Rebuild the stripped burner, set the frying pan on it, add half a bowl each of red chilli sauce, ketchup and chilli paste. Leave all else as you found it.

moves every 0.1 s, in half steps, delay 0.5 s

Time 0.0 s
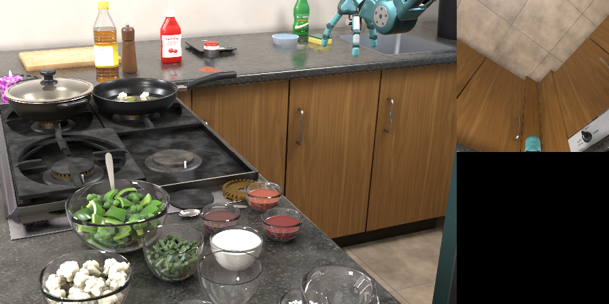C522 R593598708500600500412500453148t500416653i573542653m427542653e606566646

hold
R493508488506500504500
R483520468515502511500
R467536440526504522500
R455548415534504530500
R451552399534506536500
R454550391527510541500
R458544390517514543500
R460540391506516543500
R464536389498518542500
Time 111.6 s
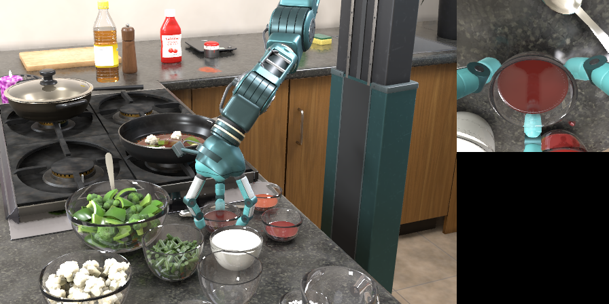C522 R499640518500600500585500552067t500458652i536521652m464521652e537565587

R459464575501532497500
R454468588501538497500
R455468592502540499500
R456470593501540502500
R458470593501540502500
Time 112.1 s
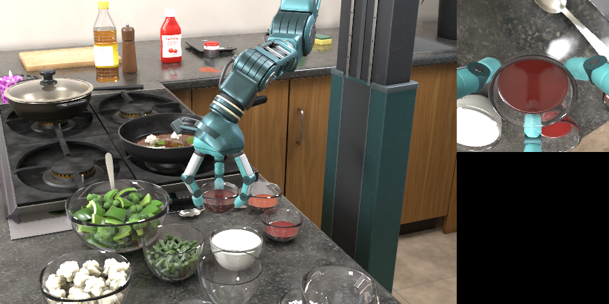C522 R498628520500600499587501549067t500458652i536521652m464521652e537568591

R459470592502540499500
R460472594502540499500
R459476596502540499500
R461478596502540499500
R464480597502540499500
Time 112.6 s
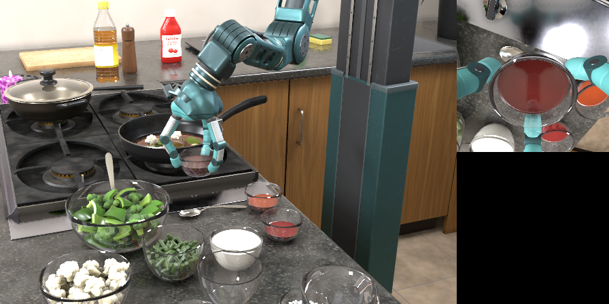C522 R487620542500600499598500519067t500458652i536521652m464521652e535576602

R464484599502540499500
R465490600503542501500
R467496600503542501500
R469502599500540500500i486491496m514490496
R472510597500538500500i486491496m514490496
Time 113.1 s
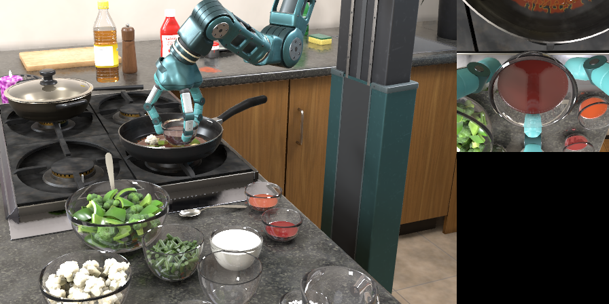C522 R476613567500600499598499482067t500458652i536521652m464521652e532579612

R478516589503534503500i486491496m514490496
R482518572507528508500i486491496m514490496
R490516541515518516500i486491496m514490496
R499512513522508521500i486491496m514490496
R502510499525500524500i486491496m514490496
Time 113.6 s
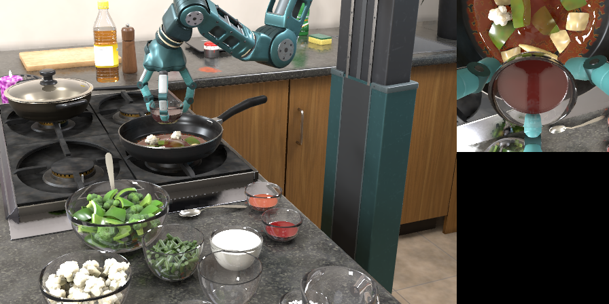C522 R467611593500600499585499447067t500458652i536521652m464521652e529581621

R503510497524500523500i486491496m514490496
R503506497521500520500i486491496m514490496
R501504497514500514500t500515496i483490495m518490495
R500502500507500508500
hold
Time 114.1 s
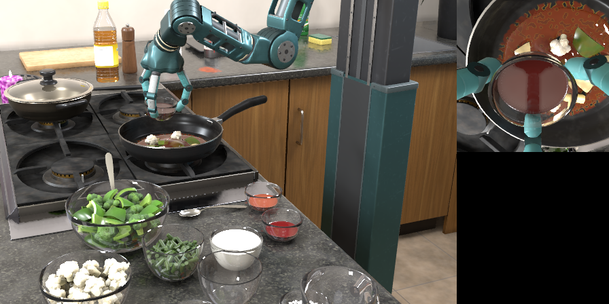C522 R463615609491599509571513430067t500458652i536521652m464521652e532584626

hold
hold
R503498497511500511500
R505496496522500521500
R507496495526500526500
